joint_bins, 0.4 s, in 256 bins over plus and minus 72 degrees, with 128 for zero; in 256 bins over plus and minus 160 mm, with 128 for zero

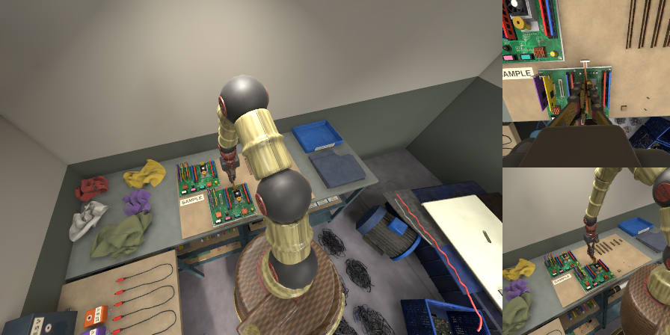R joints 14 28 26 100 0 25 7, 546 -131 156, 0 0 -100, -36 -93 0, 2. Torso joints 412. Base. Camera 37 144 1044, 46 -37 -81, -63 -78 0

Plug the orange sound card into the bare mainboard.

115 127 131 131 128 123 141 0 128 128 128 128
